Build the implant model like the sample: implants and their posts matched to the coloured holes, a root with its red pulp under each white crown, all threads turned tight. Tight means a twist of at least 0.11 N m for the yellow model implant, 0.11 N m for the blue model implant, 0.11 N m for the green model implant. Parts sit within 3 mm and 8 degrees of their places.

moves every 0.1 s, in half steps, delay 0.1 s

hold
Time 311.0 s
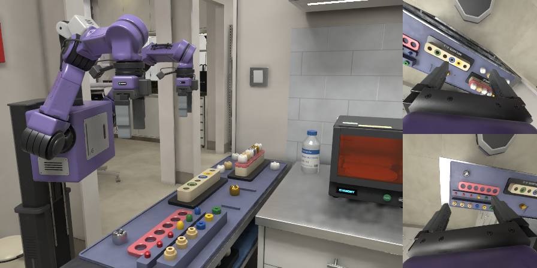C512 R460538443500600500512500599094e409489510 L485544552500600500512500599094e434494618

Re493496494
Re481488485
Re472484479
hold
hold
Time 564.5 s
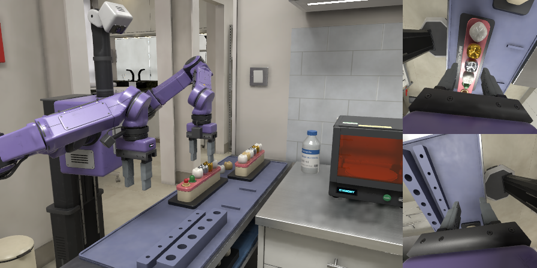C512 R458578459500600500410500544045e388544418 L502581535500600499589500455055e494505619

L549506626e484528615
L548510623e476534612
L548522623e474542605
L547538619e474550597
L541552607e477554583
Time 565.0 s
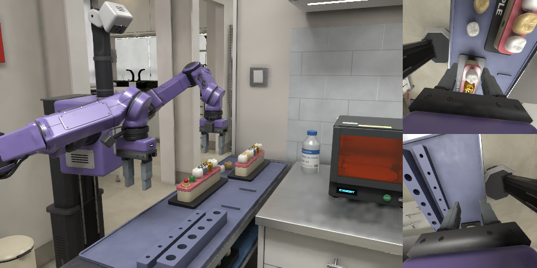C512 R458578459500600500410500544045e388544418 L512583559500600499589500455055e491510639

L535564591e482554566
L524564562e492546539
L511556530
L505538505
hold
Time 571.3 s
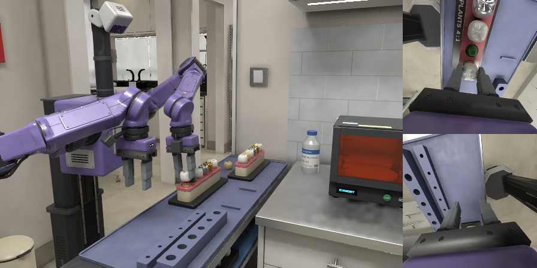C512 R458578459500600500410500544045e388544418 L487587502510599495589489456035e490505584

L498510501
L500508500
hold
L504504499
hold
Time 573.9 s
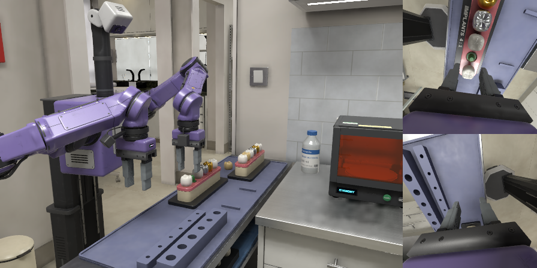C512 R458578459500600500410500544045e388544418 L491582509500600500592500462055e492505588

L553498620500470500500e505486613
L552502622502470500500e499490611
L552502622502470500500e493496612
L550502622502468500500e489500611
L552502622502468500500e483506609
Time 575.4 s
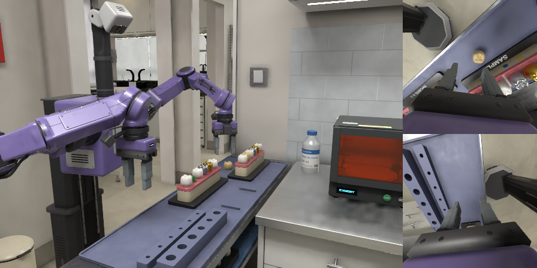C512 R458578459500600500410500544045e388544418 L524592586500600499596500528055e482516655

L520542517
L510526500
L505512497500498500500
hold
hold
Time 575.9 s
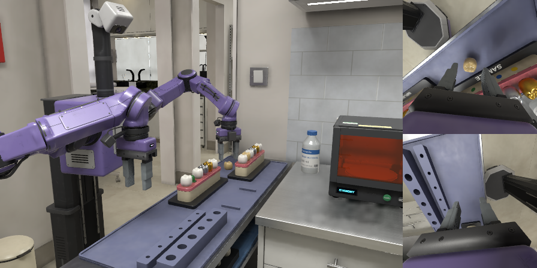C512 R458578459500600500410500544045e388544418 L527597587500600500595500532055e483518655

hold
hold
L498504500
L498520501
L498540501
L500546502
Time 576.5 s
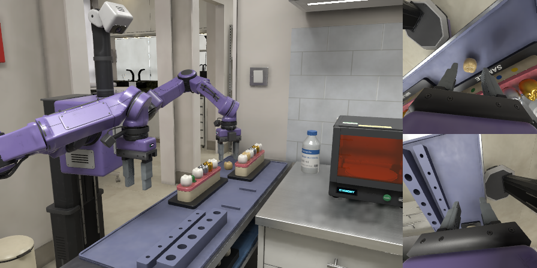C512 R458578459500600500410500544045e388544418 L527599588500600500595500532055e484519655

L500540502
L500524500
hold
hold
hold
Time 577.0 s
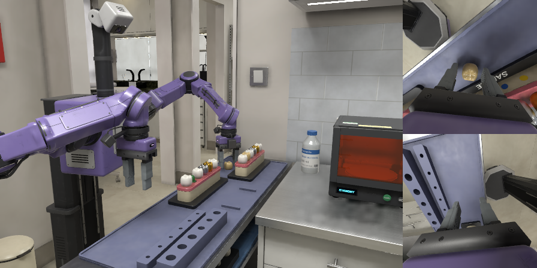C512 R458578459500600500410500544045e388544418 L527606588500600500595500532055e485520654

L500500500500500500460
L500500500500500500460
L500500500500500500460e501508504
L500500500500500500490
L500498500500500500490
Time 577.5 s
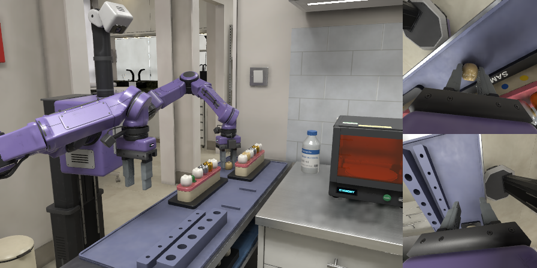C512 R458578459500600500410500544045e388544418 L527606588500600500595500532035e485520654

L500488500500500500490
L499472496
L488448474500508500500
L476430447500516500500
L464422421500524500500
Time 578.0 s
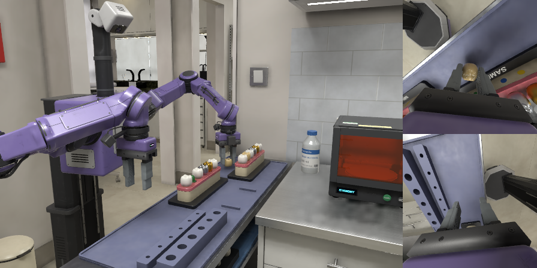C512 R458578459500600499410500544045e388544418 L525598584500600500596500528035e485517653

L458426405500528500500e514450444
L453428398500530500500e516452436
L452432395500530500500e517456432
L450442393500532502500
L447456388500532502500
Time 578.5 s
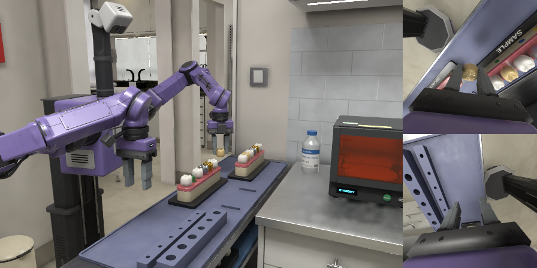C512 R458578459500600499410500544045e388544418 L517584565501600501600499509035e487509642

L446474384500534502500
L445488379498534500500e524482403
L443496379498536500500e523492399
L443500379498536500500e520498396
L445500379498536501500e515502390
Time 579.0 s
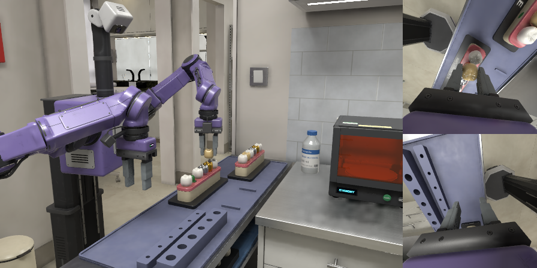C512 R458578459500600499410500544045e388544418 L504579537500600501598500481035e492502617

L445502379498534501500e509506389
L448502386498532501500e505512396
L453504398498530500500e501514405
L465510423498522500500
L480516450498514500500
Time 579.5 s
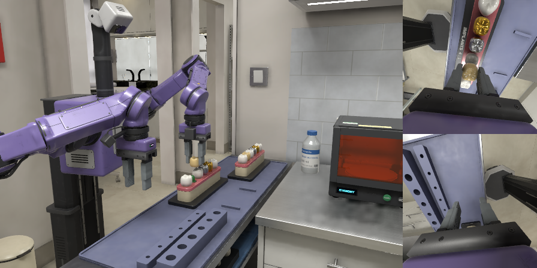C512 R458578459500600500410500544045e388544418 L493580515500600501592500460035e493503598

L492514475
L498508491498504500500
hold
hold
hold
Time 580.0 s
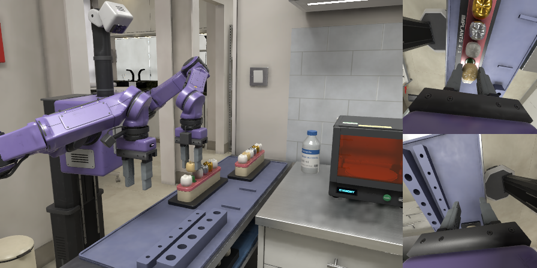C512 R458578459500600500410500544045e388544418 L491582511500600500589500455035e493505592

L501500502
L503502503
L503512503
L501526502
L500536502
L500538500
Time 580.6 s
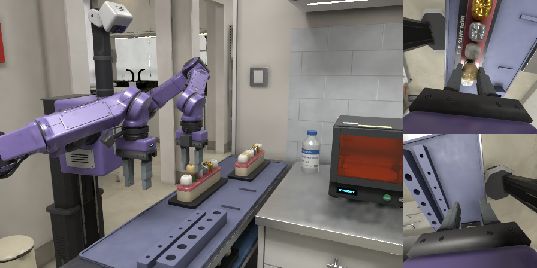C512 R458578459500600500410500544045e388544418 L492586511500600500589500455035e494506592

L500534500
L500526500
hold
L500506502
hold
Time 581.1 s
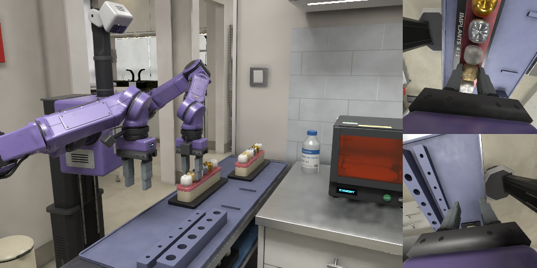C512 R458578459500600500410500544045e388544418 L492591511500600500589500455035e495508591

hold
hold
L502500500500500500510
hold
L500500500
hold
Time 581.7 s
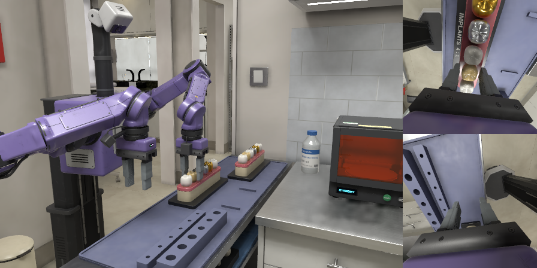C512 R458578459500600500410500544045e388544418 L492591511500600500589500455045e495508591

L500486500e499500504
L500462500e496490509
L487440509e489476520
L465432526e482462533
L441438547500500500515e476454548
L423448561e474454555
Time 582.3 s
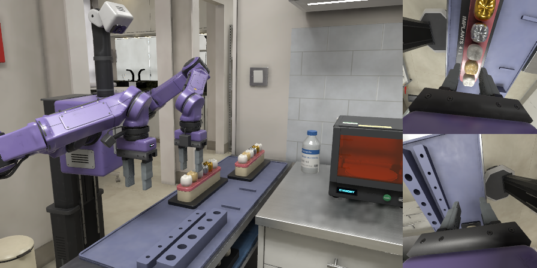C512 R458578459500600500410500544045e388544418 L490583513500600500589500455045e493505594

L413456569e471456559
L408460572e469458560
L413464569e468462556
L418466564e469468552
L436478552
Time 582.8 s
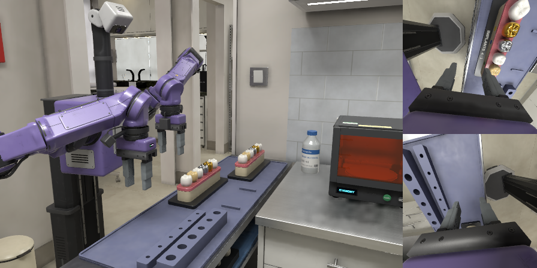C512 R458578459500600500410500544045e388544418 L471572528501600499589499455060e486493609

L456494536
L474504520
hold
hold
hold
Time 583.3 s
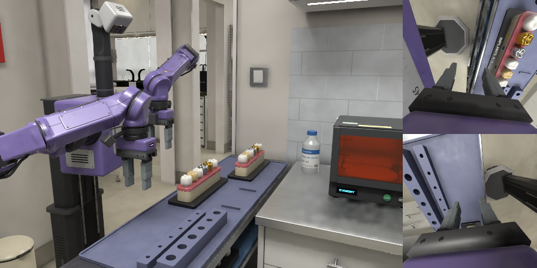C512 R458578459500600500410500544045e388544418 L463570534500600500589499455060e484492612

hold
L520504509502490500486
L543506517502480500500
L569510528500468500500
L584512533500462500500e509516546
L592514535500458500500
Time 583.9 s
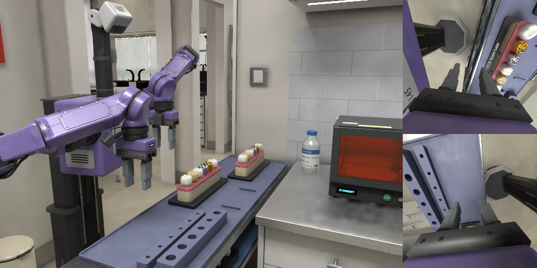C512 R458578459500600500410500544045e388544418 L469571536500600500593500464046e484492615

L594514536500456500500
L596512536500456500500
L596512536500456498500
L594512536500456498500e505516530
L595514534500458498500
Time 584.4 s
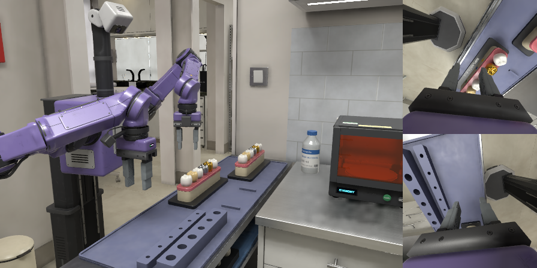C512 R458578459500600500410500544045e388544418 L489574544499600500600501496046e485496625

L588522528500460500500
L578530519500466500500
L554534507500478498500
L532534498500488498500
L514522493
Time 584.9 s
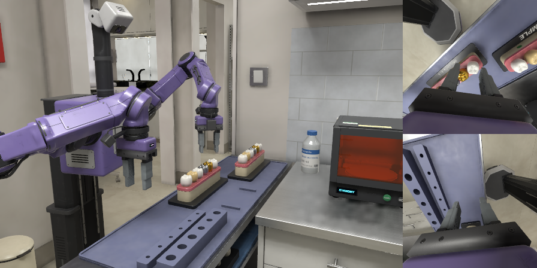C512 R458578459500600500410500544045e388544418 L507579549499600500597501523046e488499627

hold
L500504498
hold
hold
hold
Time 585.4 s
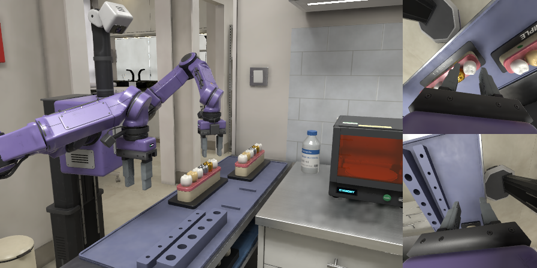C512 R458578459500600500410500544045e388544418 L509582548500600500597500525046e489500625

L500510500
L501522502
L501532502e513516497
L500534502
L500532500
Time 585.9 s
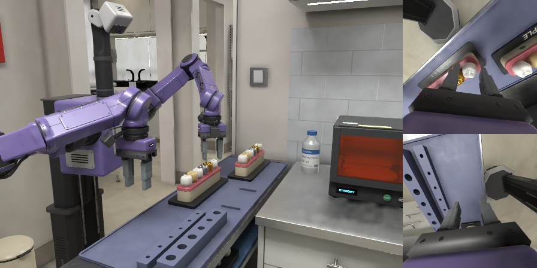C512 R458578459500600500410500544045e388544418 L509587549500600500597500525046e491502625

L500526500
hold
L500508500
L500502500
hold
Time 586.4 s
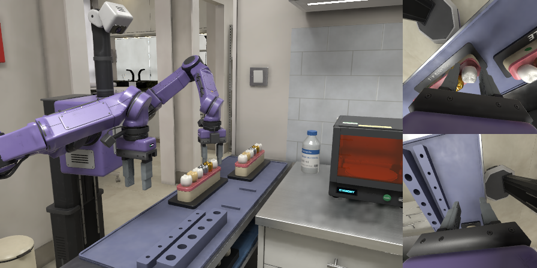C512 R458578459500600500410500544045e388544418 L509591549500600500597500525046e492503624

hold
L500498500500500500483
hold
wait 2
L500500500500504500500
L502500500500514500492
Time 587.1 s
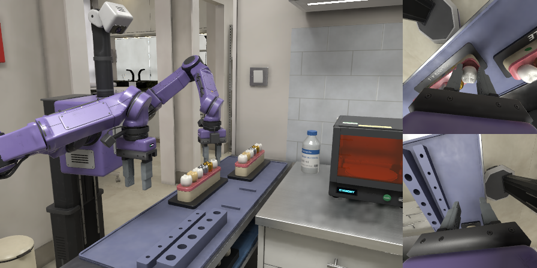C512 R458578459500600500410500544045e388544418 L509590549500600500597500525035e492503624

L502500500500526500500
L502500500500536500500
L502500500500542500500
L502500500500544500500e512522509
L502500500500546500500
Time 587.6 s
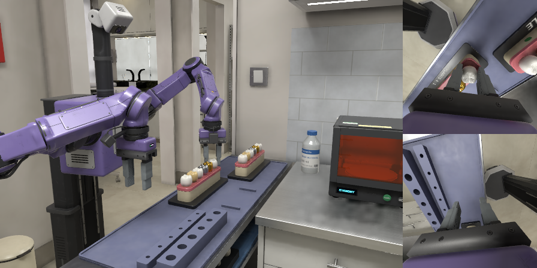C512 R458578459500600500410500544045e388544418 L509591549500600500600500506034e493505625

L504500501500546500500
L502500500500546500500
L502500499500544500500
L502500499500542500500
L502500499500538500500
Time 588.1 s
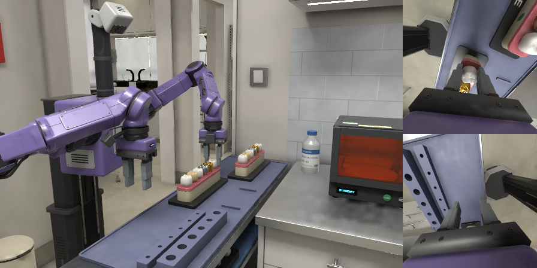C512 R458578459500600500410500544045e388544418 L510591549500600500595500469034e495510627

L502500500500532500500e509516506
L502500500500522500500
L500500500500514500500
hold
hold
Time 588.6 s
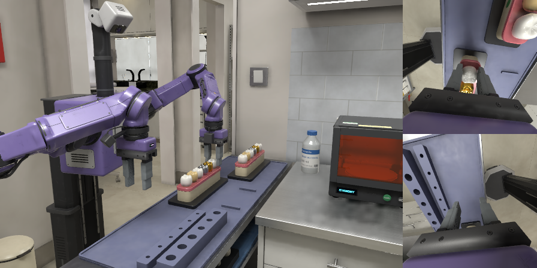C512 R458578459500600500410500544045e388544418 L510591549500600500588500452034e497512628

hold
hold
hold
L500500500500500500519
hold
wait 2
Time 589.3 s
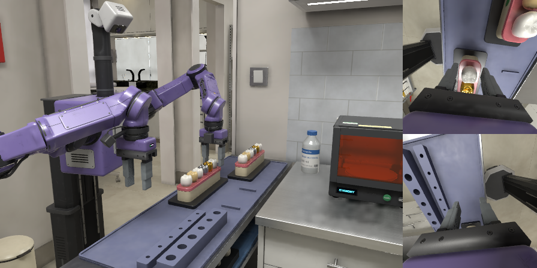C512 R458578459500600500410500544045e388544418 L510591548500600500587500451053e497512628

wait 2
L500494500
L500486500
L500472500
L500460502
L500452502
L500448500
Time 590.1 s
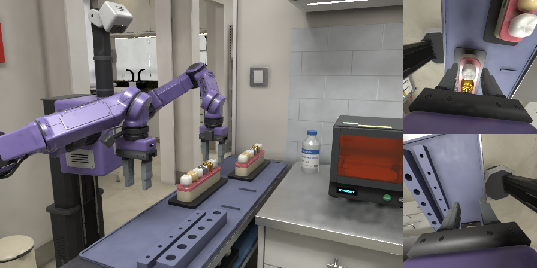C512 R458578459500600500410500544045e388544418 L510587548500600500587500451053e495510628

L488446497e484480504
L465440493500498500500e479474503
L431446487500498500506e476466498
L397462483500496500500e473460491
L374480477500496500500e474456481
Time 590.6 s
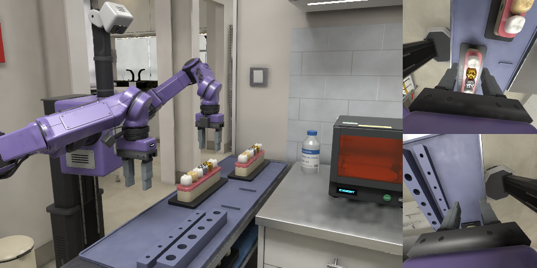C512 R458578459500600500410500544045e388544418 L505575547500600500587500451060e491505629

L362488476500496500500e472456472
L366490477500494500500e469456468
L371492478e470458464
L391494481501496502500e474464465
L415496485e481474470
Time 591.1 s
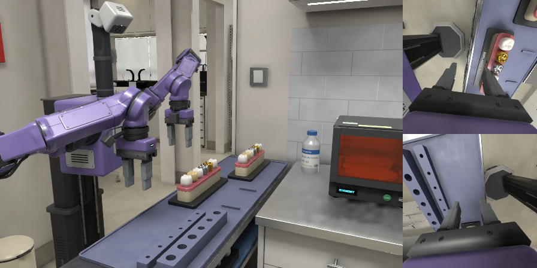C512 R458578459500600500410500544045e388544418 L475571542501600500589499455059e484493622

L447498491
L474498496
hold
L498500500
hold
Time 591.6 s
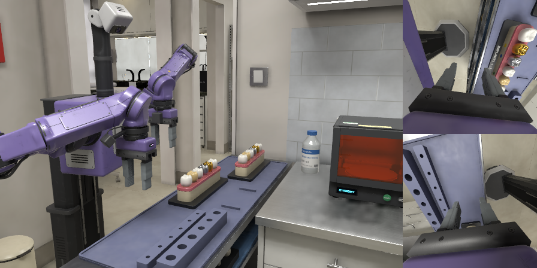C512 R458578459500600500410500544045e388544418 L466570541500600501589500455059e482491619

hold
hold
hold
hold
hold
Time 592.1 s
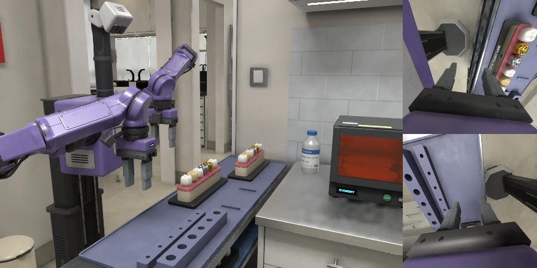C512 R458578459500600500410500544045e388544418 L466570541500600501589500455059e482491619

hold
hold
hold
hold
hold
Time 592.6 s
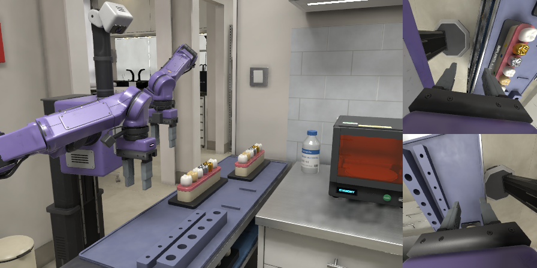C512 R458578459500600500410500544045e388544418 L466570541500600501589500455059e482491619

done
